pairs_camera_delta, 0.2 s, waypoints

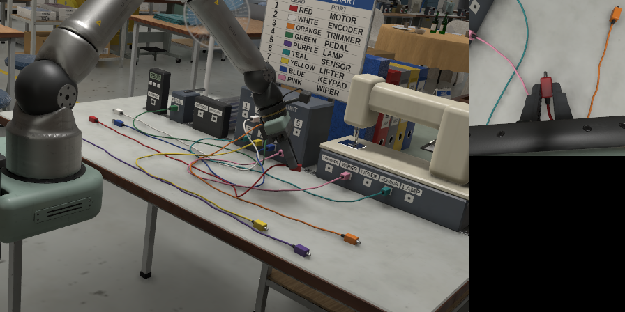R 144 15 1464, 37 91 19, -21 28 -94, 15. Base. Camera 1364, 14 -94 -32

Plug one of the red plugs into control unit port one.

position x=-22 y=-25 z=+40 rotation rx=+1.6 ry=-8.1 rz=-2.2 grip=-15 | base forward=+0 left=+0 turn_left=+0.0
